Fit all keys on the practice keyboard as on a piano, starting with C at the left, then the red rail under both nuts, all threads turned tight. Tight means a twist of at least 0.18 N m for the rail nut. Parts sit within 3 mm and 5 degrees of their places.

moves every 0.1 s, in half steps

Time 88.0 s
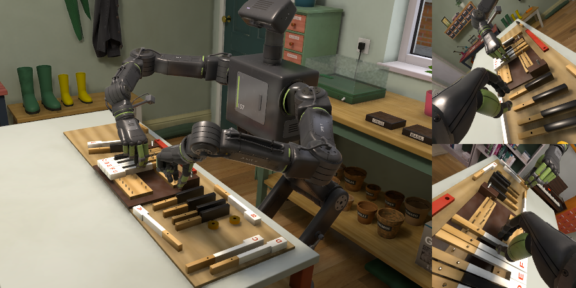C523 R448655566503600498554497416015t515531624i524562626m507562625r490543556l478541551e434601666 L481641514489598516561520423016t515469624i524438625m507438626r490460566l479461560e566615504

Rr500498504l500499504
R499500504m499500500r500498506l500500502
R499484504500502500500r500499505l500500502
R499458504e508460460
R495448511500518500500t500498500i500502500m500502500r500500502l500500502
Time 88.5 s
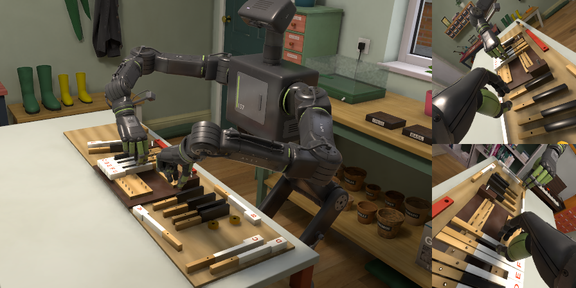C523 R448652566502600498553497415015t515531624i524562626m506562625r490540564l478539556e434598666 L481641514489598516561520423016t515469624i524438625m507438626r490460566l479461560e566615504

R486458527500546500500r500500501l500500502
R480476537498566499500t500499500r500500501
R477490540498572499500e519418511
R478498539499572497500l501500501e526408494
R481500535499570497500e530410477
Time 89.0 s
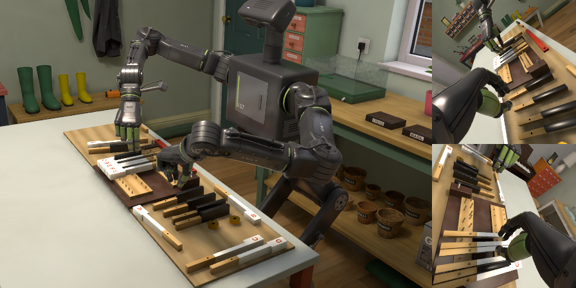C523 R443645575501600497500497400019t515530624i524564626m506564626r490540566l478539559e438582680 L481641514489598516561520423016t515469624i524438625m507438626r490460566l479461560e566615504

R481502535499570497500t500502500i500498500m500499500e521440476
R477502537501574498500t500507499i499496499m500497499r500500499l500500499e508474474
R473500540501578498500t500502500i500498500m500499500r499500500l500500501
R473500540498580499500t500499500r500500501l500500501
R476500539500578500500r500500501
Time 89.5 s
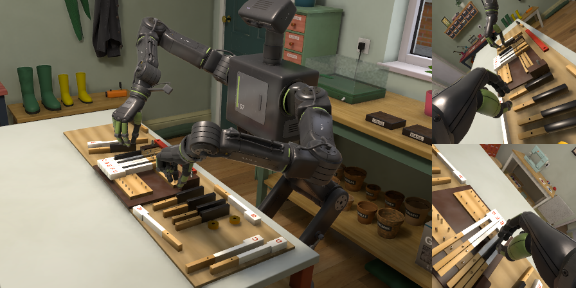C523 R438645584500600496436497423014t515533624i524562626m506562625r490540566l479539560e440576684 L481641514489598516561520423016t515469624i524438625m507438626r490460566l479461560e566615504

R476500539501578498500e509464426
R476502539501580498500e510464417
R476502539501580498500e511468413
R477502540501578498500e511472413
R476502542501578498500e512476411
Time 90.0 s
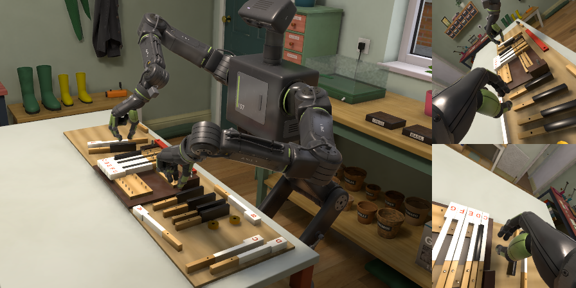C523 R432645594499600497401498485016t515531624i524562626m506562625r490540567l479539560e442571676 L481641514489598516561520424016t515469624i524438625m507438626r490460566l479461560e566615504

R476502542501578498500e513480414
R476502542502578497500e512486416
R475504541502578497500e509492419
R476504539502578497500
R477502540501578498500 L499502504
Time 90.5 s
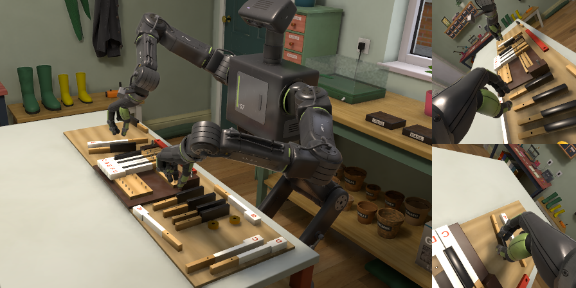C523 R426645604499600499416500555016t515531624i524562626m506562625r490540567l479539560e442571668 L481641514489598516561520423016t515469624i524438625m507438626r490460566l479461560e566615504

R477502540501578498500e510498432
R476506542502576497500e511498435
R477520537504570498500e506510438
R481538531501558498500
R488548521500536500500
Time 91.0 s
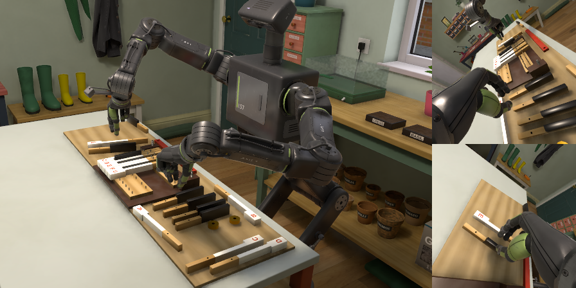C523 R420649613501600501468499595016t515531624i524562626m506562625r490540567l479539560e441575662 L481641514489598516561520423016t515469624i524438625m507438626r490460566l479461560e566616504

R495544511500514500500
R499526504
hold
R499502504500500500500
R498502503
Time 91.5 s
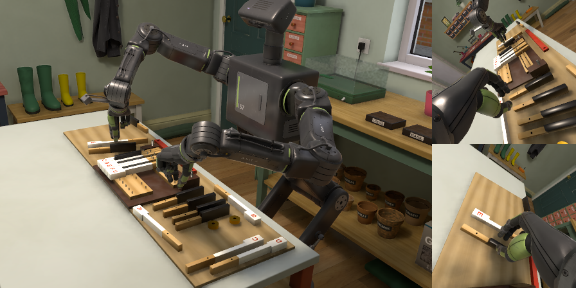C523 R420654614501600501474499597016t515531624i524562626m506562625r490540567l479539560e440578661 L481641514489598516561520423016t515469624i524438625m507438626r490460566l479461560e566616504

hold
hold
R499510504
R501518503499500502500
R499524504
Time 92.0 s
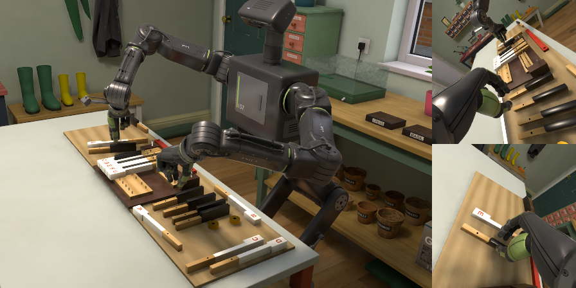C523 R420655615501600501474499597016t515531624i524562626m506562625r490540567l479539560e439579661 L481641514489598516561520423016t515469624i524438625m507438626r490460566l479461560e566616504

R499524504
R499522504
R499518502
R499510502
hold
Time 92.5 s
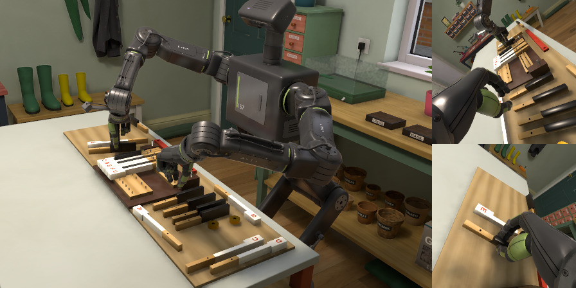C523 R420661614500600501474499597016t515531624i524562626m506562625r490540567l479539560e439581660 L481641514489598516561520423016t515469624i524438625m507438626r490460566l479461560e566616504

Rt500505500i500494500m500495500
hold
Rt500505500i500493500m500494500
Rt500501499i499497499m500499499
Rt501507498i499496498m500497498r500500499l500500499
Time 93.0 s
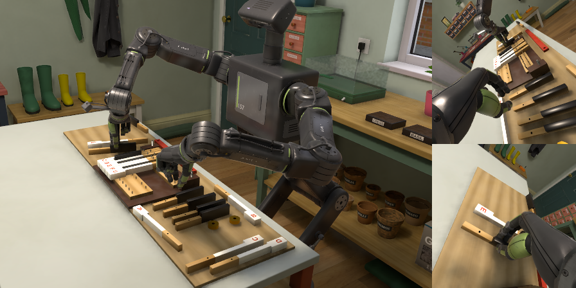C523 R420661614500600501474499597009t515533625i524557626m506558626r490540567l479539560e439581660 L481641514489598516561520423016t515469624i524438625m507438626r490460566l479461560e566616504

Rt501513496i498494497m500496497r500500497l500500497
Rt502516495i499493497m500494497l501500497
Rr500500497
Rr500500497l501501498
Rr500500497l501500498
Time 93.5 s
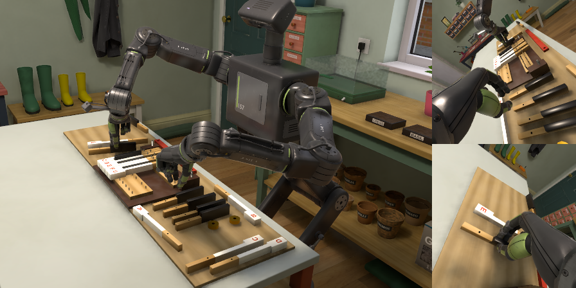C523 R420661614500600501474499597007t515535624i524557625m507558625r490540563l479539557e439581660 L481641514489598516561520423016t515469624i524438625m507438626r490460566l479461560e566616504

Rr500500497l500500498
Rr500500497l500500498
hold
R499498504r500501497l500501498
R499474504
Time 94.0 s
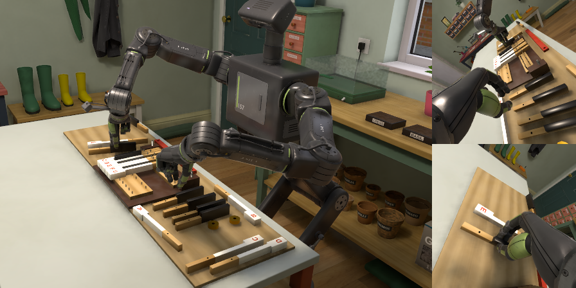C523 R420660615500600501474499597007t515535624i525557625m507558625r490540559l479540553e439581660 L481641514489598516561520423016t515469624i524438625m507438626r490460566l479461560e566616504

R501444503500498500500e520460470
R505414496500482500500r500501499l500501498
R512400486500462500500
R517430478500442500500
R521474473500430500500r499501499
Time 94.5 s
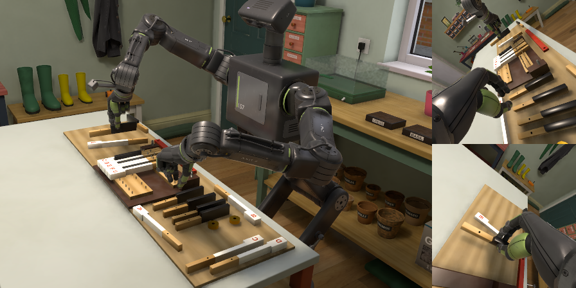C523 R422640611500600501450499587007t515535624i525557625m507558625r490542557l478542551e443570665 L481641514489598516561520423016t515469624i524438625m507438626r490460566l479461560e566615504

R522498471500422500500e517476475
R522502471500422500500e516478477
R523502470499422502500e511482481
R523500470497422501500e509486484
R523500470497422501500e508488488
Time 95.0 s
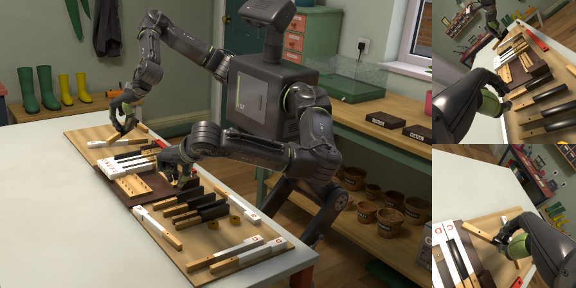C523 R429640602500600501405499531007t515535624i525557625m507558625r490542556l478542551e444567672 L481641514489598516561520423016t515469624i524438625m507438626r490460566l479461560e566615504

R524502473500422500500
R524500473500422500500
R522500471497422501500t503515495r500501500
R522502471497422501500e498502492
R522502471500422500500e497500486
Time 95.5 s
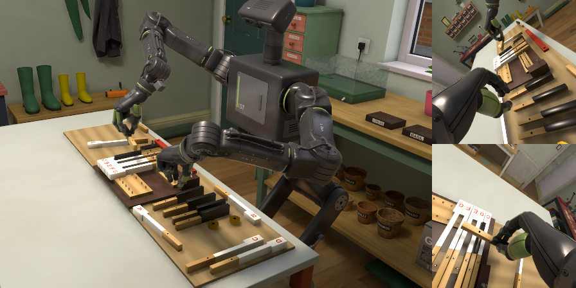C523 R436640593500600499409500459007t515535624i525557625m507558625r490543556l478542551e443571682 L481641514489598516561520423016t515469624i524438625m507438626r490460566l479461560e566616504

R522500471500422500500e495504482
R522502471497422501500e494506477
R522502471497420501500
R522502471498422499500
R522502471498422499500
